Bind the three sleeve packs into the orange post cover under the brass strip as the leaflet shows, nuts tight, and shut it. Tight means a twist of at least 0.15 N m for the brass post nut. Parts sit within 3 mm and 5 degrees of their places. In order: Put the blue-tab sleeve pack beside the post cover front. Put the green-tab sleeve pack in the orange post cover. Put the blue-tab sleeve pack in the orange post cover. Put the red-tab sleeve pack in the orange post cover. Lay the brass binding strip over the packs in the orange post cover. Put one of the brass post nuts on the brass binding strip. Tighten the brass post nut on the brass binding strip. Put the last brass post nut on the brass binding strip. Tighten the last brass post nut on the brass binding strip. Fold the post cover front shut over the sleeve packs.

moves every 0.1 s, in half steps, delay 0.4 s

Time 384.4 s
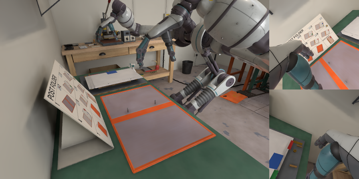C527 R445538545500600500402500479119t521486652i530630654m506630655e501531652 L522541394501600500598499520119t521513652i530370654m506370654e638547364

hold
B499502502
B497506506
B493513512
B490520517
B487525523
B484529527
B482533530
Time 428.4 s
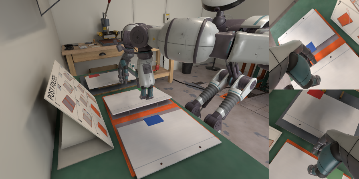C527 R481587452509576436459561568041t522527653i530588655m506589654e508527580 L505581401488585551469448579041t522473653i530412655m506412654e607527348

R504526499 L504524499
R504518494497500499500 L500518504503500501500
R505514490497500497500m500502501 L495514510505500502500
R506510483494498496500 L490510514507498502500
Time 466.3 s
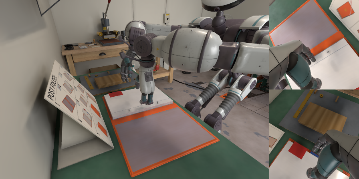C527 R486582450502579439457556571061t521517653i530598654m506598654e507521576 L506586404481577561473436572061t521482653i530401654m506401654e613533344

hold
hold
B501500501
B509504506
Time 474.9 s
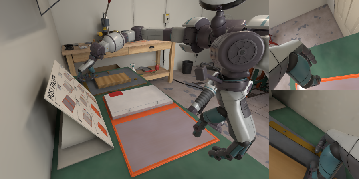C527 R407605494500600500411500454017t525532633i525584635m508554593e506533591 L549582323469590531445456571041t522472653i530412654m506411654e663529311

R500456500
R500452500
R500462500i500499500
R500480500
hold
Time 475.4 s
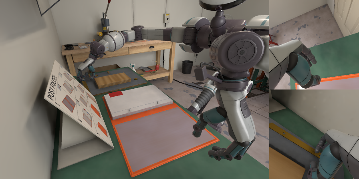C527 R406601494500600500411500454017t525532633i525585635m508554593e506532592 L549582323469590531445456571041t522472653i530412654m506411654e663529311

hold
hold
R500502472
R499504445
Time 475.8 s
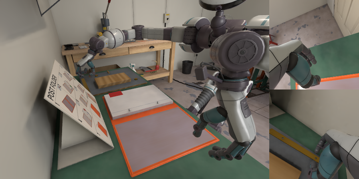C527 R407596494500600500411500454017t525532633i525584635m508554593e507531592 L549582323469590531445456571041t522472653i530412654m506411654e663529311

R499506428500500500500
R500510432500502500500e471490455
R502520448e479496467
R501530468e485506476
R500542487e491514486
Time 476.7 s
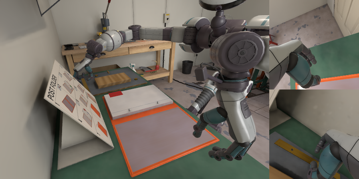C527 R407601477500600500411500455017t525532633i525584635m508554593e499532581 L549582323469590531445456571041t522472653i530412654m506411654e663529311

hold
hold
R500504500
R500508500
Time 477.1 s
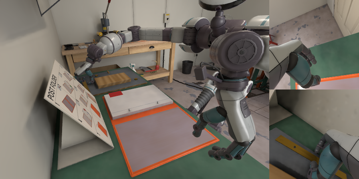C527 R406606477500600500411500455017t525532633i525584635m508554593e499533580 L549582323469590531445456571041t522472653i530412654m506411654e663529311

R500510500
R500510500
R500512500
R500500500i500501501
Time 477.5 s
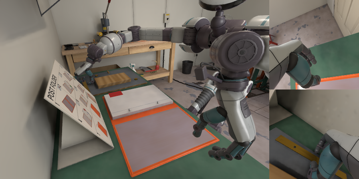C527 R406606477500600500411500455017t525532633i525584635m508554593e499533580 L549582323469590531445456571041t522472653i530412654m506411654e663529311

hold
Ri500501501
hold
hold
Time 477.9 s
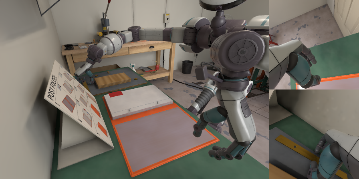C527 R406606477500600500411500455017t525532633i526584635m508554593e499533580 L549582323469590531445456571041t522472653i530412654m506411654e663529311

hold
Rt499503500i500497500
R501504502t499505500i500495500
hold
Rt500503500i500495500
R502502499i500496500
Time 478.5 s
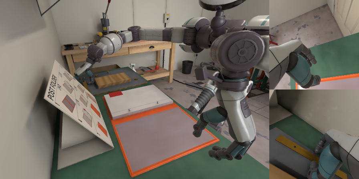C527 R406606477500600500411500455017t525532633i526584635m508554593e499533580 L549582323469590531445456571041t522472653i530412654m506411654e663529311

Ri500496500
R500502500t500502500i500496501
Rt500503500i500496501
R500498500t500501499i500499499
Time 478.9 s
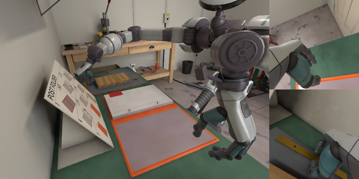C527 R406606477500600500411500455009t524537633i526579635m508554593e499533580 L549582323469590531445456571041t522472653i530412654m506411654e663529311

R500492500t501506497i501494497m500500497
R500482500t502511494i502490494m500499496
R500470500t502513494i502488494
R500462500t502515494i503486494m500500496
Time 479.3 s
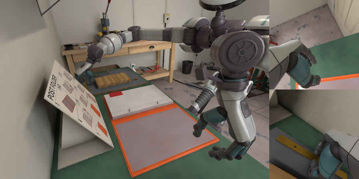C527 R407606477500600500411500455007t524537634i526576636m508554593e499533580 L549582323469590531445456571041t522472653i530412654m506411654e663529311

R500460500m500500496
R500472500m500500496
Rm500500496
hold
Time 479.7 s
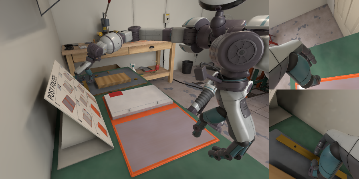C527 R407602477500600500411500455007t524537633i526576635m508553589e499532581 L549582323469590531445456571041t522472653i530412654m506411654e663529311

Ri501486492m501500496
R500496500
R502480499500504500500m500501497
R506464500500506500500
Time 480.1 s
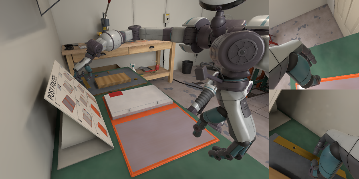C527 R407598477500600500411500455007t524538634i528575636m508554584e500531581 L549582323469590531445456571041t522472653i530412654m506411654e663529311

R512468498500512500500
R516486498500518500500i503487493m500501499
R519498499502520499500
R521500499502522499500e499490498
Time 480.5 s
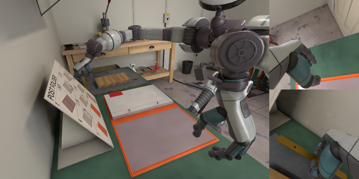C527 R407595477500600500410500457007t524537634i526575636m509554580e500530582 L549582323469590531445456571041t522472653i530412654m506411654e663529311

R521498499500522500500
R521496499500520500500
R519498499502520499500
R520498497502522499500
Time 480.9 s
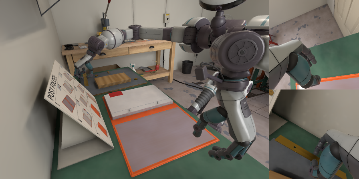C527 R410593477500600500405500468008t524538634i528575636m509555579e500529582 L549582323469590531445456571041t522472653i530412654m506411654e663529311

R520498497500522500500
R521496499500520500500
R519496499502520499500
R521498499502522499500
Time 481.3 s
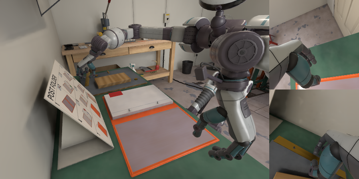C527 R415593477500600500401500483007t524538634i528575636m509555579e500529581 L549582323469590531445456571041t522472653i530412654m506411654e663529311

R520498497500522500500
R521498499500522500500
R521498499501520497500
R519500499501520497500
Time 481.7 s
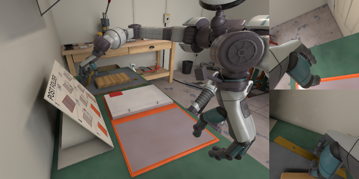C527 R419592477500600500400500499007t524538634i528575636m509555579e499528580 L549582323469590531445456571041t522472653i530412654m506411654e663529311

R519498499502522499500
R521498499502522499500e493488488
R521498499500520500500
R521498499500520500500
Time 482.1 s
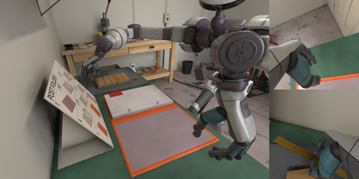C527 R423592477500600500401501515007t524538634i528575636m509555579e498528578 L549582323469590531445456571041t522472653i530412654m506411654e663529311

R521500499502522499500
R521498499501522497500
R520498497501522497500
R521498499502520499500
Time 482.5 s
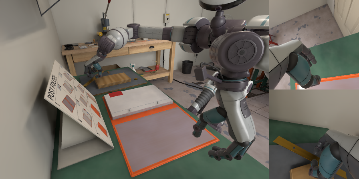C527 R427592477500600500405500530007t524538634i528575636m509555579e497527576 L549582323469590531445456571041t522472653i530412654m506411654e663529311

R521498499502520499500
R519498499502522499500
R519498499500522500500
R521498499500522500500
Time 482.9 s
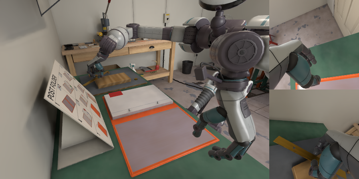C527 R432592476501600500411501545007t524538634i528575636m509555579e495527573 L549582323469590531445456571041t522472653i530412654m506411654e663529311

R521498499501522497500
R521498499501520497500
R519498499502520499500
R519498499502522499500
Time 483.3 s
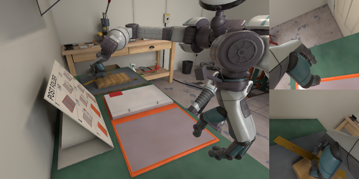C527 R436591476500600500419500558007t524538634i528575636m509555579e494527570 L549582323469590531445456571041t522472653i530412654m506411654e663529311

R521498499502522499500e492492479
R521498499500520500500e494494483
R521498499499520498500e494488485
R521500499501522497500e495478481
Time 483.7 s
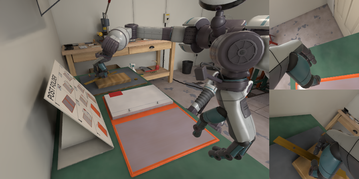C527 R440591476501600500429500570007t524538634i528575636m509555579e492527566 L549582323469590531445456571041t522472653i530412654m506411654e663529311

R518494498502522499500t503515493e496466478 Le500498500
R521496499500522500500e497464480 Le500500500
R522502501501520497500e498472482
R518492496499520498500e498462477
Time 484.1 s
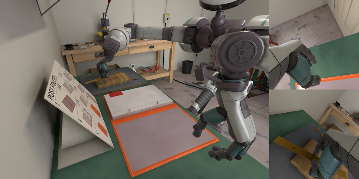C527 R445591476501600500440501580007t524538634i528575636m509555579e491524563 L549583323469590531445456571041t522472653i530412654m506411654e663529311

R522498496501522497500e497464475
R526498488500522500500e497468474
R532498477500518500500e496464465
R538500465502514499500e493462453
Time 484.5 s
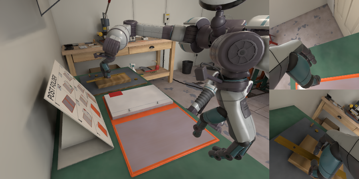C527 R449591476501600500454500589007t525538634i528575636m509555579e490517559 L549582323469590531445456571041t522472653i530412654m506411654e663529311

R550500445501508497500e489474442
R558502427e486486428
R561504418e490472421
R561506416e494464408
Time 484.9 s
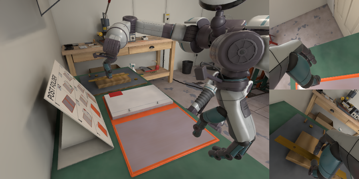C527 R455591473501600500467501594008t525538634i528575636m509555579e489510552 L549582323469590531445456571041t522472653i530412654m506411654e663529311

R561502416e496472408
R561504418e495490417
R559504416e497496416
R559506416e500494415
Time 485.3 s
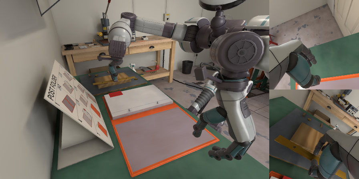C527 R467592458501600500469500595008t525538634i528575636m509555579e487504535 L549582323469590531445456571041t522472653i530412654m506411654e663529311

R561504416e511472404
R563504417e516472405
R561502418e515486409
R559504418e515500413
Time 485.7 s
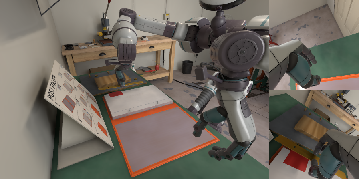C527 R479593440501600501469500595007t525538634i528575636m509555579e487502517 L549582323469590531445456571041t522472653i530412654m506411654e663529311

R559504416
R559504418
R557504423
R550506434e528492426
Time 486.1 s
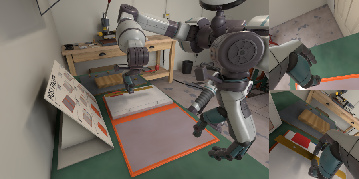C527 R492594423501600501469500595007t525538634i528575636m509555579e490499496 L549582322469590531445456571041t522472653i530412654m506411654e663529311

R533516456e530476442
R515524477e519484465
R506520493
hold
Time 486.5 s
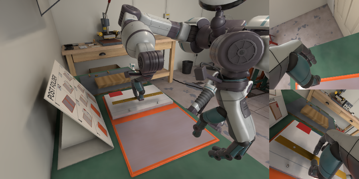C527 R504595406501600501469500595008t525538634i528575636m509555579e495500479 L549582322469590531445456571041t522472653i530412654m506411654e663529311

hold
hold
R500498500
hold
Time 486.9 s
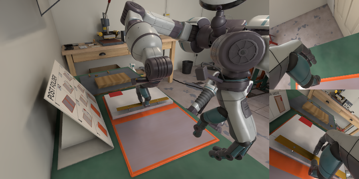C527 R507599401501600501469500595007t525538634i528575636m509555579e497499474 L549582323469590531445456571041t522472653i530412654m506411654e663529311

hold
R500502500500496500500
R502502499500494500500
R501502497501494502500
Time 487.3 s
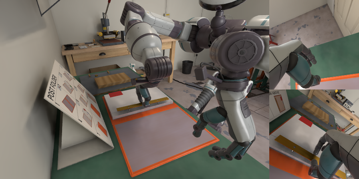C527 R507599401502600500469500595007t525538634i528575636m509555579e497499474 L549582323469590531445456571041t522472653i530412654m506411654e663529311

R501502497501496502500
hold
hold
hold
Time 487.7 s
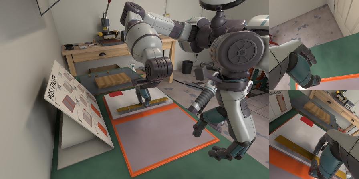C527 R507600401501600500466500594007t525538634i528575636m509555579e497499474 L549582323469590531445456571041t522472653i530412654m506411654e663529311

R501498502500498500500
hold
hold
R500498500499500498500
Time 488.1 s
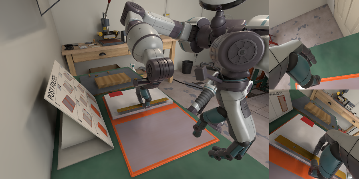C527 R507600401501600501465500594007t525538634i528575636m509555579e497499473 L549582323469590531445456571041t522472653i530412654m506411654e663529311

hold
hold
hold
R500504500
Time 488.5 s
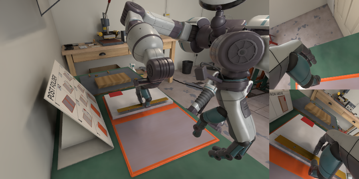C527 R508600401501600501465500594008t525538634i528575636m509555579e497499474 L549582323469590531445456571041t522472653i530412654m506411654e663529311

R500508500
R500510500
R500508500
R500508500
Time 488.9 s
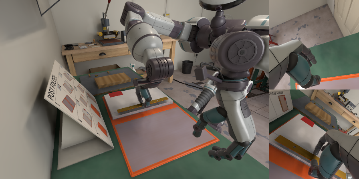C527 R508600401502600500465500594008t525538634i528575636m509555579e497499474 L549582323469590531445456571041t522472653i530412654m506411654e663529311

R500510500
R500510500
R502508499
R502504499
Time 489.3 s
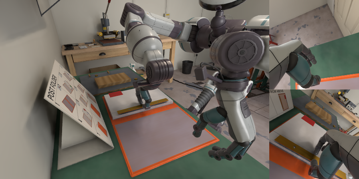C527 R507602401502600500465500594007t525538634i528575636m509555579e497500473 L549582323469590531445456571041t522472653i530412654m506411654e663529311

R500498500
hold
hold
hold
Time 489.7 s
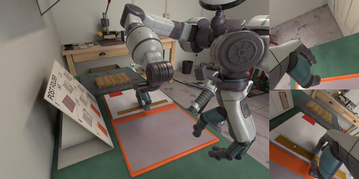C527 R507604401502600500465500594008t525538634i528575636m509555579e497501473 L549582323469590531445456571041t522472653i530412654m506411654e663529311

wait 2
R502500499t503512494i501489494
Rt501505498i500496498
Rt500499500i500501500
R500500500
Rt500498500i500501500
Rt500498500i500503500m500499502
